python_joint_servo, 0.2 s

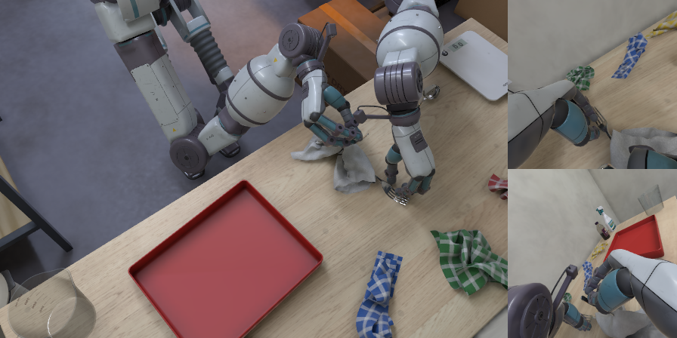R joints 73 2 -44 124 -36 -106 119, 747 31 987, 88 32 -35, 33 -94 -4, 0, tips 20 52 150, 32 62 153, 6 61 152. L joints 111 37 -68 99 49 -81 58, 864 94 873, 1 -6 -100, -100 -1 -1, 11, tips 22 -42 153, 29 -74 155, 6 -74 154. Torso joints 278. Base. Camera 1069 -467 1790, -41 29 -87, 58 82 0
right.servo_j([1.275, 0.043, -0.760, 2.164, -0.637, -1.853, 2.080])
right.gripper.move(0.000)
right.move_thumb(0.020, 0.052, 0.150)
right.move_index(0.032, 0.062, 0.153)
right.move_middle(0.006, 0.061, 0.152)
left.servo_j([1.935, 0.649, -1.191, 1.725, 0.863, -1.410, 1.018])
left.gripper.move(0.011)
left.move_thumb(0.022, -0.042, 0.153)
left.move_index(0.029, -0.074, 0.155)
left.move_middle(0.006, -0.074, 0.154)
torso.move(0.278)
base.move(0.000, 0.000, 0.000)

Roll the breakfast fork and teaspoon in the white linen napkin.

right.servo_j([1.275, 0.043, -0.759, 2.160, -0.635, -1.851, 2.080])
right.move_thumb(0.020, 0.046, 0.151)
right.move_index(0.031, 0.065, 0.154)
right.move_middle(0.005, 0.065, 0.154)
left.servo_j([1.931, 0.646, -1.197, 1.714, 0.864, -1.408, 1.013])
left.gripper.move(0.015)
left.move_thumb(0.022, -0.043, 0.154)
left.move_index(0.030, -0.081, 0.157)
